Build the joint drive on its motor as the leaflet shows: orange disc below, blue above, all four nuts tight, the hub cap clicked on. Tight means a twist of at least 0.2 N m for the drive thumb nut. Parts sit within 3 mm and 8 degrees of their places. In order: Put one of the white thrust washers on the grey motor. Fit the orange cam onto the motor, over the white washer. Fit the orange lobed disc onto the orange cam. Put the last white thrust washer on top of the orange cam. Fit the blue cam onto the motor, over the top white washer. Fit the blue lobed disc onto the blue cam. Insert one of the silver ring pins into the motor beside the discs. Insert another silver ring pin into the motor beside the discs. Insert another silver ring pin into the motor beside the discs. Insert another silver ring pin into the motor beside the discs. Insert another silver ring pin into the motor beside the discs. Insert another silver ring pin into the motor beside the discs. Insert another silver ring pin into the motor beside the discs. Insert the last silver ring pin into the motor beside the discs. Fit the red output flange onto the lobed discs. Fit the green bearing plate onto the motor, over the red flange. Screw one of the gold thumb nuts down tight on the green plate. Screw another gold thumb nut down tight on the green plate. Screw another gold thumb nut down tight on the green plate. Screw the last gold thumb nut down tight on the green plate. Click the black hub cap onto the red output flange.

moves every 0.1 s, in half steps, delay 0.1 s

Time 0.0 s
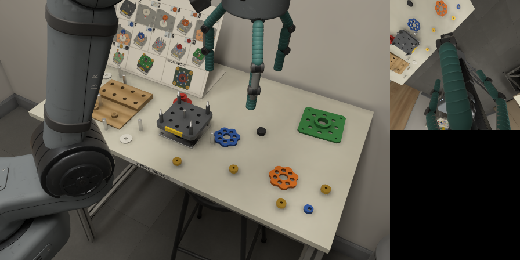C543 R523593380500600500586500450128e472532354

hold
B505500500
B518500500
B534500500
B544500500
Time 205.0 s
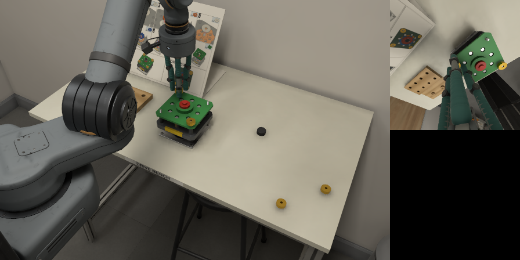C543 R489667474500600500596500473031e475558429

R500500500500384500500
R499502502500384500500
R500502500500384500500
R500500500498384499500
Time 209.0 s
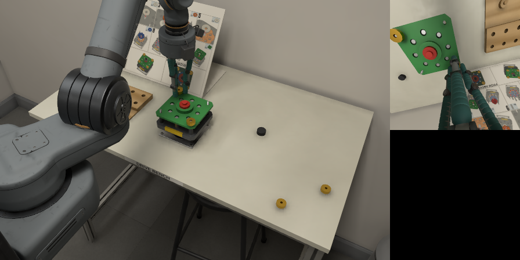C543 R489668474500600500401500517024e474556431

hold
hold
R502498501500500500510
R502498501500500500507
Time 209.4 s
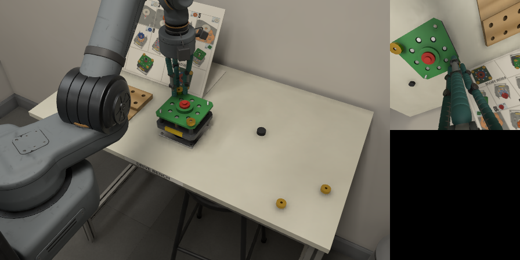C543 R489668474500600500402500522026e474556431

hold
R498500499500498500500
R498500499500490500500
R500500500500450500500
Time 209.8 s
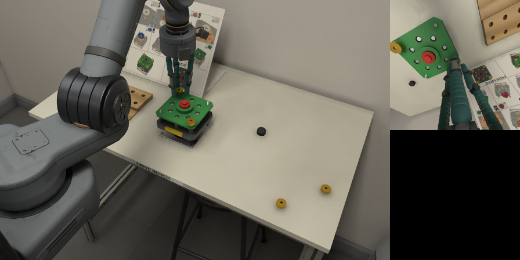C543 R489667474500600500402500519031e474555431

R500500500500408500500
R500502500500388500500
R500502500500384500500
R500500500500384500500
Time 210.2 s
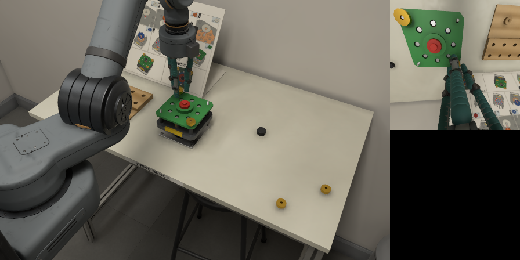C543 R489667474500600500411500455031e474556431

R500500500500384500500
R500500500500384500500
R500500500500384500500
R500500500500384500500
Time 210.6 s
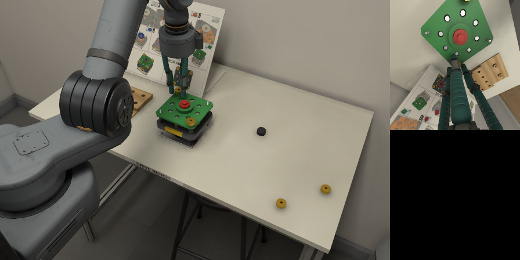C543 R489667474500600500488500401031e474557430

R500500500500384500500e505508492
R501500498500384500500
R501500498499384502500
R498500499499386502500
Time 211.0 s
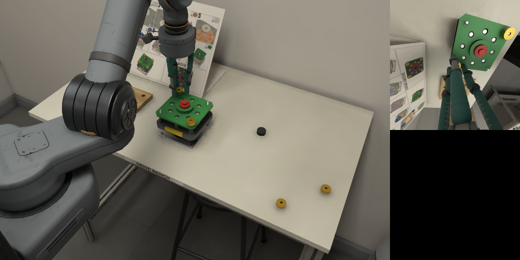C543 R489667474501600500560499420031e475558429

R499502502500384500500
R500500500500384500500
R500500500500384500500
R500500500500384500500
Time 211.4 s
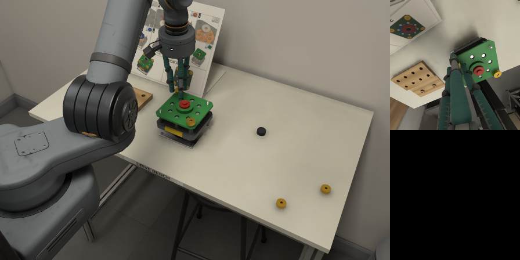C543 R489668474500600500600500505031e475558428

R500500500500384500500
R500500500500384500500
R500500500498384499500
R500500500498384499500
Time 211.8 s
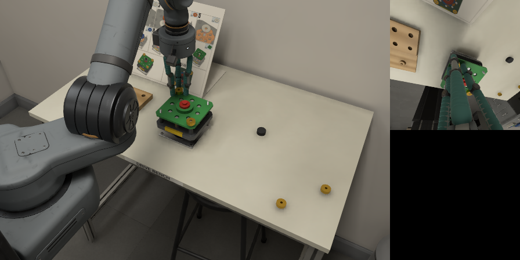C543 R489668474500600500560500580031e475558428

R500500500500384500500
R500500500500384500500
R500500500500392500487
R500500500500432500500
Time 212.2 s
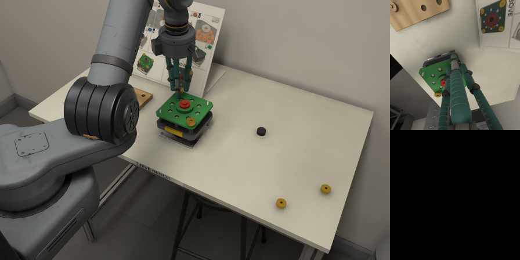C543 R489668474500600500489500599031e476559428

hold
hold
R502500501
hold
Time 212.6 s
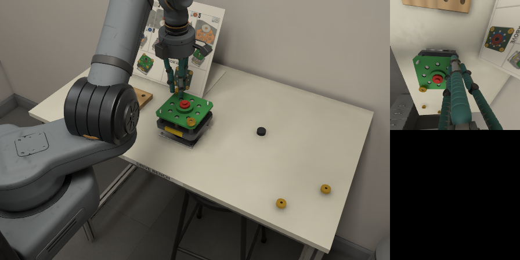C543 R489668474500600500470500595024e476559428

R502500501500508500500
R502500501500548500500
R502500501500592500500e502504497
R502500501500612500500
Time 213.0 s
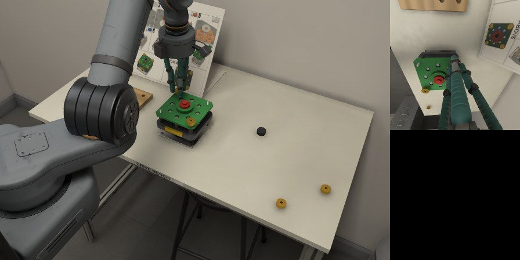C543 R489668474500600500494500600024e476559428

R502500501500616500500
R502500501500616500500
R502500501500616500500
R502500501500616500500
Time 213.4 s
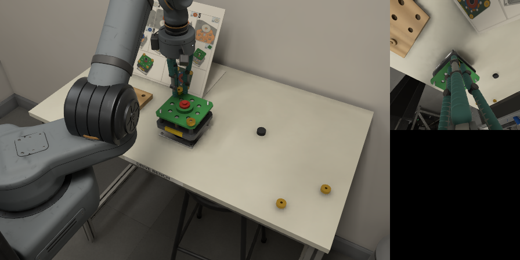C543 R489668474500600500572500569024e476559428

R502500501500616500500
R502500501500616500500
R502500501500616500500
R502500501500618500500
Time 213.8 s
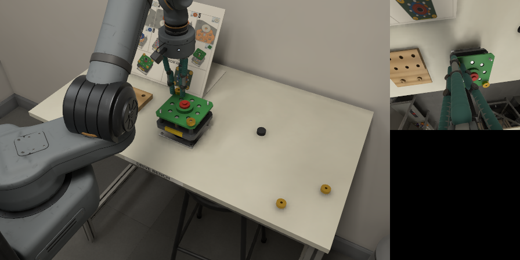C543 R489668474500600500598500479024e475558429

R502500501500618500500
R502500501500616500500e501500498
R502500501500616500500
R502500501500616500500
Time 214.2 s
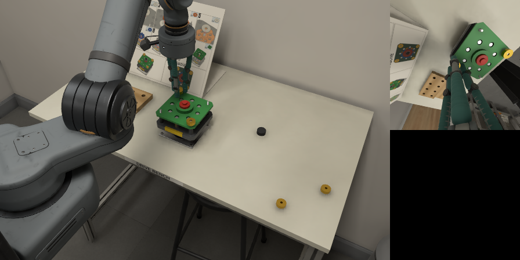C543 R489668474500600500546500411024e475558429

R502498501500616500500
R502498501500616500500
R502498501500616500500
R502498501500616500500
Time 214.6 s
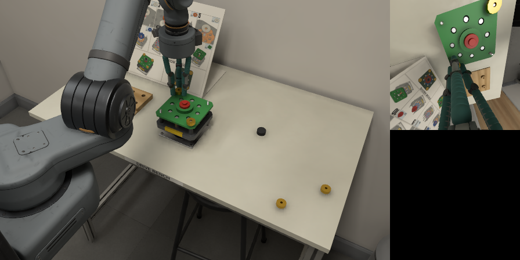C543 R489668474500600500472500404024e475557430

R502498501500616500500
R502498501500616500500
R502498501500616500500e500500500
R502498501500616500500
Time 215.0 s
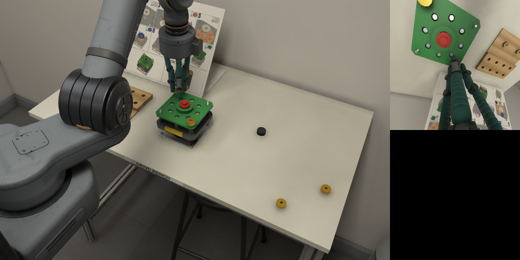C543 R489668474500600500409500460024e474556431

R502498501500608500500
R502498501500568500500
R502498501500526500500
hold
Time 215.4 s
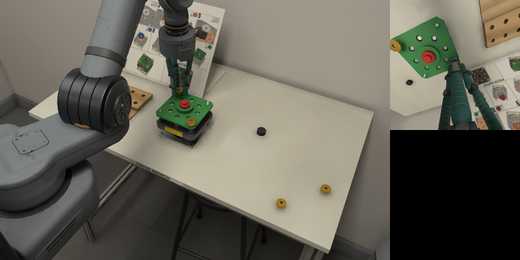C543 R489668474500600500402500521024e474556431

hold
R502498501500498500510
R502498501500498500507
hold
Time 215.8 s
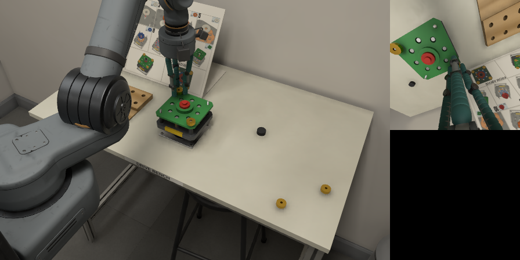C543 R489668474500600500402500522031e474556431

hold
R500502500500492500500
R500500500500452500500
R500500500500408500500
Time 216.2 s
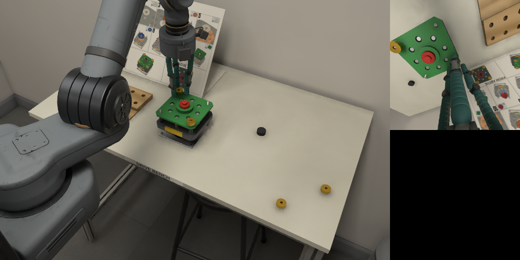C543 R489668474500600500400500507031e474556431

R498500499500388500500
R498502499500384500500
R500500500500384500500
R500500500500384500500
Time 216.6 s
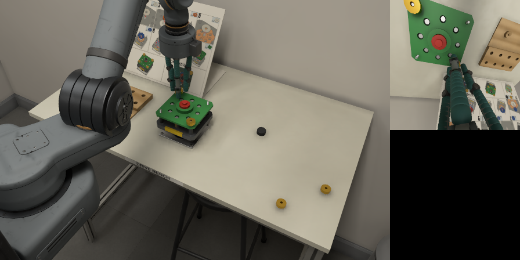C543 R489668474500600500429500429031e474556430

R500500500500384500500
R500500500500384500500
R500500500500384500500
R501500498500384500500
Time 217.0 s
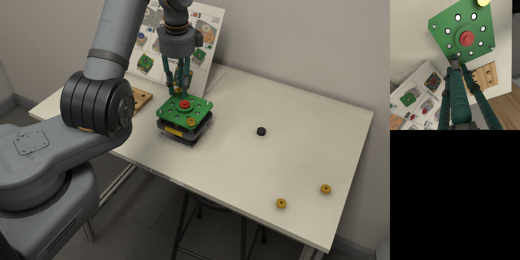C543 R489668474500600500509500400031e475557430

R500500500500384500500
R500500500500384500500e505508492
R500500500500384500500
R501500498499384502500
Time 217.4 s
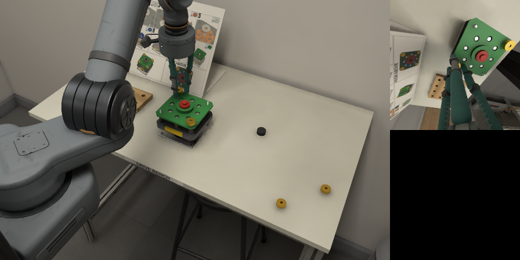C543 R489668474501600500576499434031e475558429

R500500500499384502500
R499502502500384500500
R500500500500384500500
R500500500500384500500
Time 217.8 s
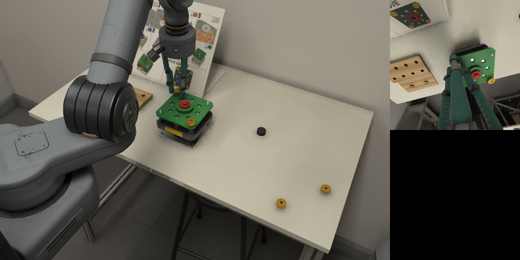C543 R489668474500600500599500516031e476559428

R500500500500384500500
R500500500500384500500
R500500500500384500500
R500500500500384500500
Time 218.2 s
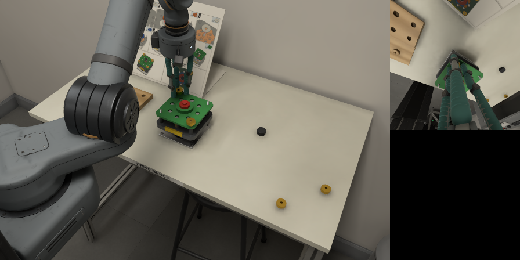C543 R489668474500600500542500591031e476559428

R502500501500384500500
R500500500500392500487
R500500500500432500500
hold
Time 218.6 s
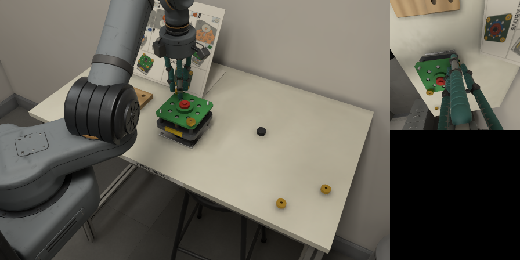C543 R489668474500600500474500596029e476559428

hold
R502500501
hold
R502500501501508498500
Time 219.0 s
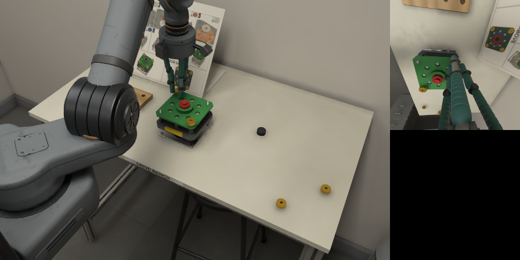C543 R489668474500600500470500595024e476559428

R502500501501548498500
R502500501500592500500e501502498
R502500501500612500500
R502500501500616500500
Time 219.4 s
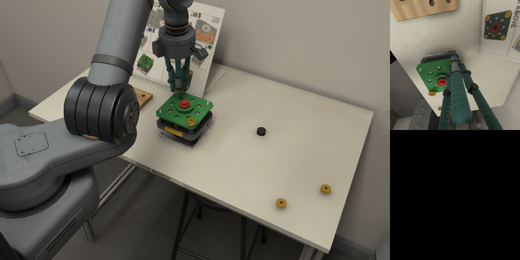C543 R489668474500600500526500597024e476559428

R502500501500616500500
R502500501500616500500
R502500501500616500500
R502500501500616500500
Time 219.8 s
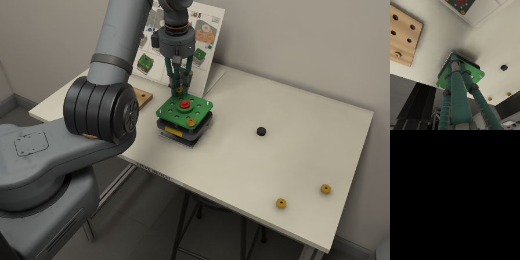C543 R489668474500600500591500542024e475558428

R502500501500616500500
R502500501500616500500e501504498
R502500501500616500500
R502500501500616500500
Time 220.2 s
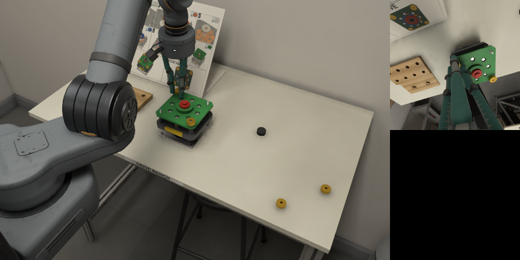C543 R489668474500600500591500458024e475559429

R502500501500616500500
R502500501500616500500
R502500501500616500500
R502500501500616500500
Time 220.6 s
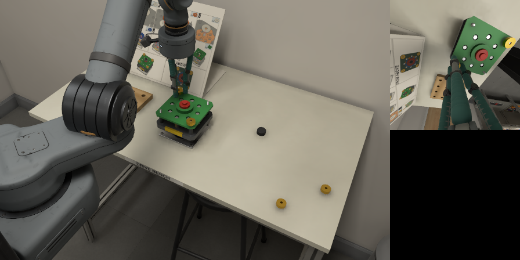C543 R489668474500600499526499403024e475558430

R502500501500616500500
R502500501500616500500
R502500501500616500500
R502500501500616500500
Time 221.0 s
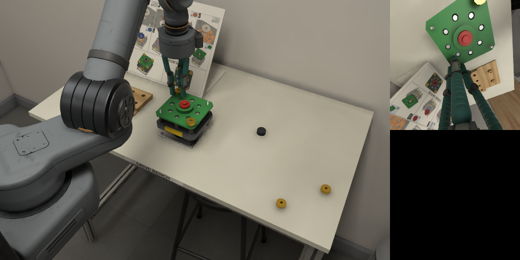C543 R489668474500600499443499418024e474557430

R502500501500616500500
R502500501500616500500e501500498
R502500501500616500500
R502500501500608500500
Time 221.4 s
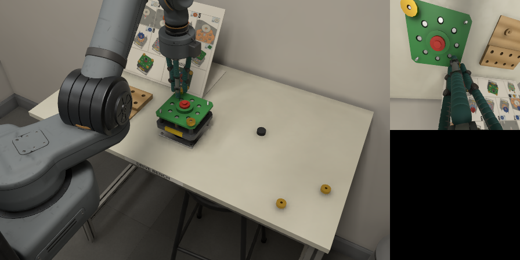C543 R489668474500600500400500491024e474556431

R502500501500568500500
R502500501500524500500
hold
hold
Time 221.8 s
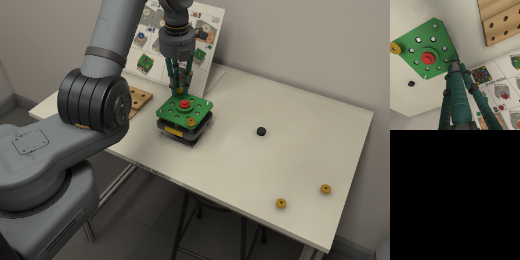C543 R489668474500600500402500522024e474556431

R502500501500500500510
R502500501500500500507
hold
hold
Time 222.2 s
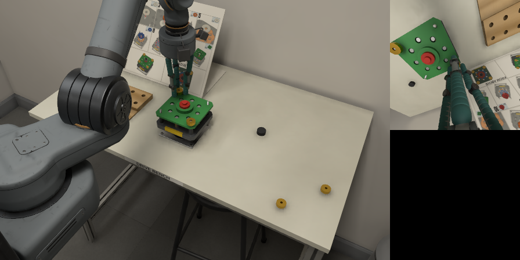C543 R489668474500600500402500522031e474556431

R498500499500472500500
R498500499500426500500
R500500500500396500500
R500500500500386500500
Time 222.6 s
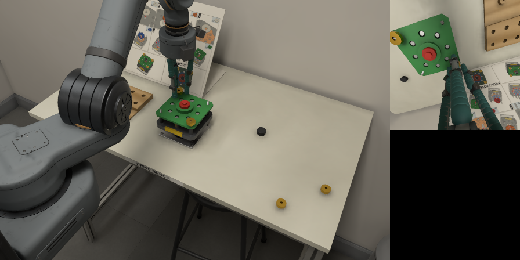C543 R489668474500600500401500486031e474556431

R500500500500384500500
R500500500500384500500
R500500500500384500500
R500500500500384500500
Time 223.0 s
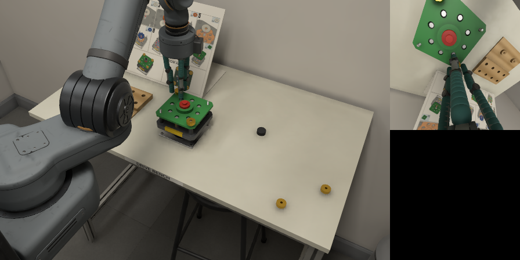C543 R489668474500600499456500410031e474557430

R500500500500384500500
R500500500500384500500
R500500500500384500500
R500500500500384500500
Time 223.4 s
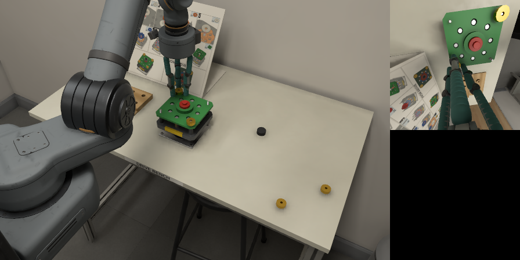C543 R489668474501600500541499409031e475557430

R500500500499384502500
R500500500499384502500e507510493
R500502500500384500500
R501502498500384500500
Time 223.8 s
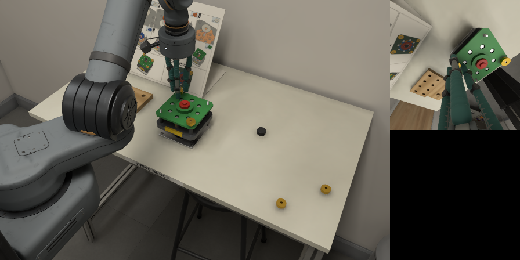C543 R489668474500600500596500472031e475559429

R500500500500384500500
R499500502500384500500
R500500500500384500500
R501500498500384500500
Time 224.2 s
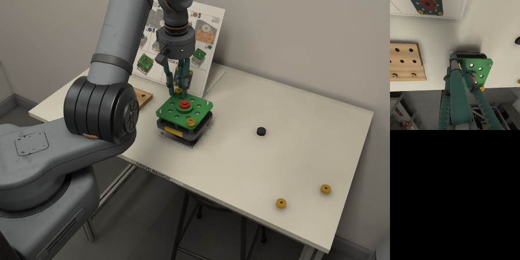C543 R489668474500600500583500556031e476559428

R500500500500384500500
R499500502498384499500
R500500500498384499500
R500500500500384500500
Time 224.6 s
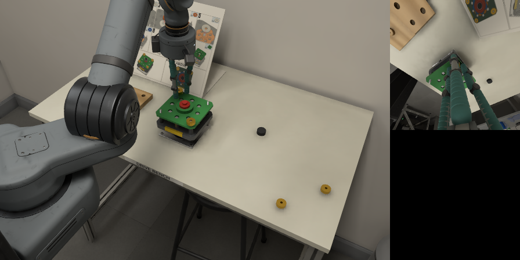C543 R489668474500600500510500599031e476559428

R500500500500410500487
R500500500500456500500
hold
hold
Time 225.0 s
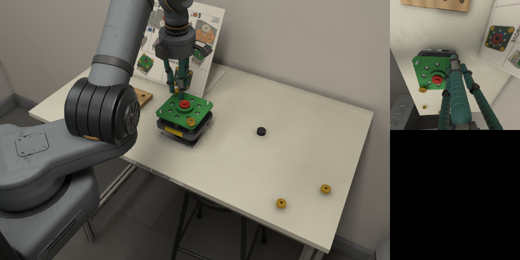C543 R489668474500600500469500595025e476559428

hold
hold
R502500501500528500500
R502500501500574500500
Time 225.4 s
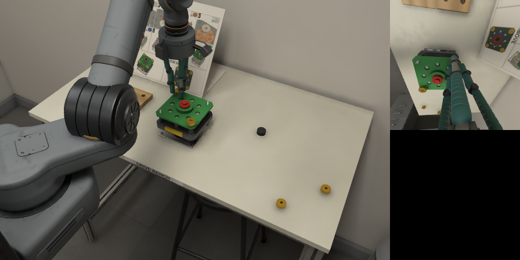C543 R489668474500600500472500596024e476559428

R502500501500604500500
R502500501500614500500e501502498
R502500501500616500500
R502500501500616500500
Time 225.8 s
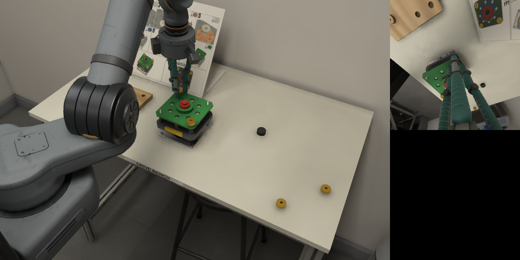C543 R489668474500600500546500589024e476559428

R502500501500616500500
R502500501500616500500
R502500501500616500500
R502500501500616500500
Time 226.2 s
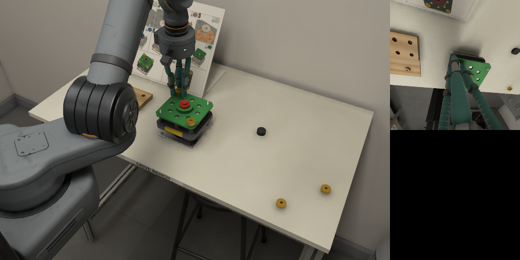C543 R489668474500600500598500522024e475559429

R502500501500616500500
R502500501500616500500e501502498
R502500501500616500500
R502500501500616500500
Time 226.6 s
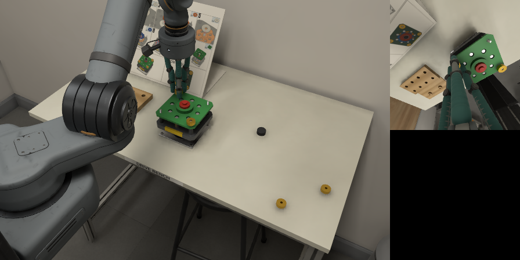C543 R489668474500600500579500439024e475558429

R502500501500616500500
R502500501500616500500
R502500501500616500500
R502500501500616500500
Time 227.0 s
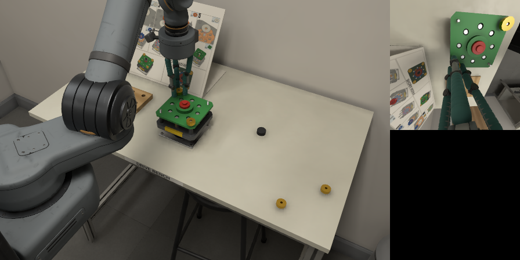C543 R489668474500600500505500400024e475558430

R502500501500616500500
R502500501500616500500
R502500501500616500500
R502500501500618500500e501500498
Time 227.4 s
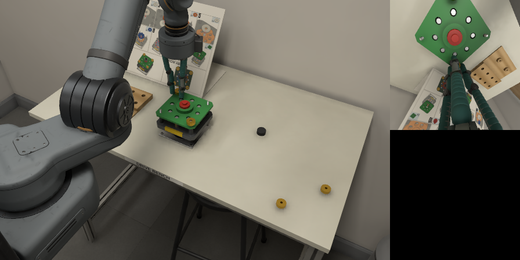C543 R489668474500600500427500432024e474557431

R502498501500618500500
R502498501500618500500
R502498501500594500500
R502498501500548500500
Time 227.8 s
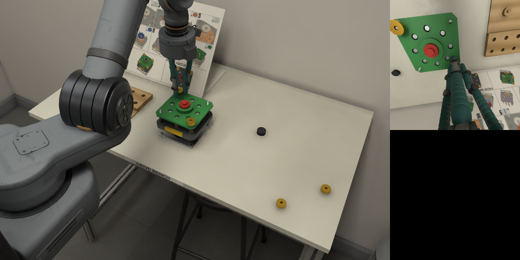C543 R489668474500600500401500514024e474556431

hold
hold
R502498501500504500510
hold
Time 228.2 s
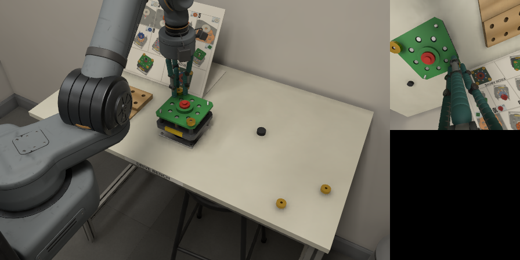C543 R489668474500600500402500520024e474556431

hold
hold
R498498499
R499478497
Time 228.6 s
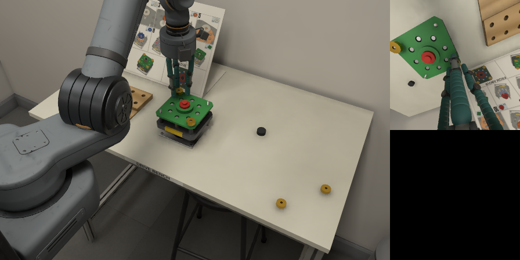C543 R489668474500600500402500521034e474556431

R505456492500494500504
R522440472500476500500
R542438448500456500500
R558458426500438500500
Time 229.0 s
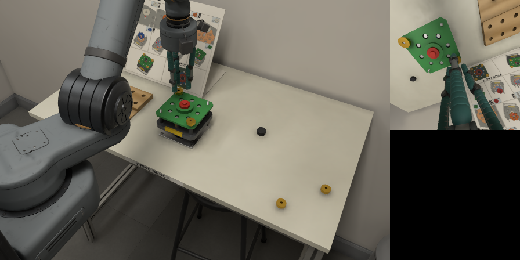C543 R492658470500600500400500509034e475549422

R569486411498426499500
R575508406498420499500
R573518406499420502500
R573524406499420502500
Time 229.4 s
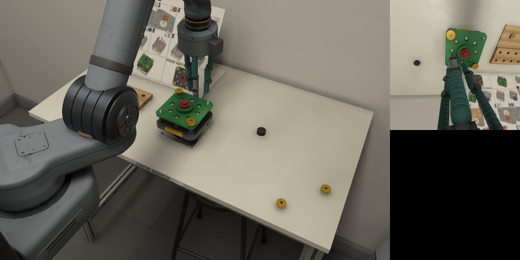C543 R509656448500600500414500448038e485545408

R573526406498420499500
R573528406498420499500
R572528408500420500500
R572528408500422500500
